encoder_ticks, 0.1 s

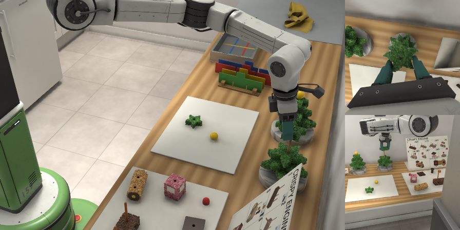R joints -47 80 93 68 -75 -76 140, 935 112 204, 16 5 -99, 30 -95 0, 53. Torso joints 602. Base. Camera 972 -904 971, -29 75 -60, 93 36 0
1508,2953,3100,2818,1194,1181,3643,53,602,0,0,2048

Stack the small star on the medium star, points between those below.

1510,2946,3103,2814,1201,1188,3643,49,602,0,0,2048
